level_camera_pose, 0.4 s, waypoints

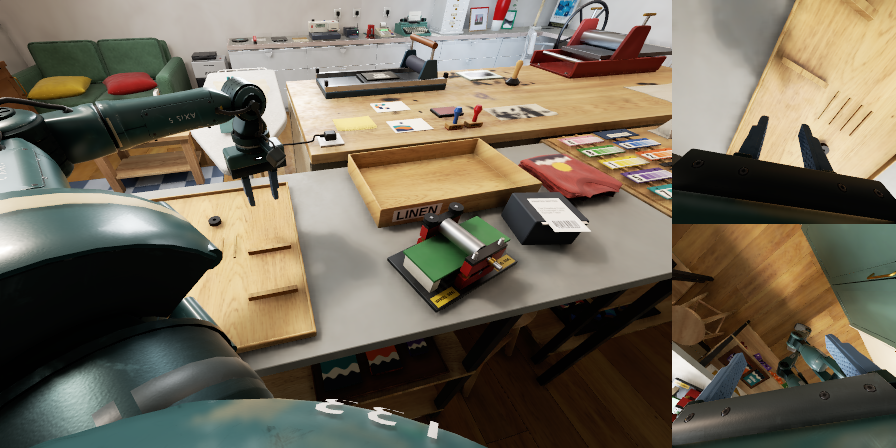R 463 228 -105, -1 100 -1, -16 -1 -99, 110. L -162 376 509, -1 100 0, -87 -1 -48, 43. Base. Head 41 42. Camera 1321, 0 67 74, 100 0 0
R616557224499600499484499401110 L459594377499600500413499452043 B500500500 E500500

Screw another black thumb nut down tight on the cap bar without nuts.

L425603383499600499418499443043
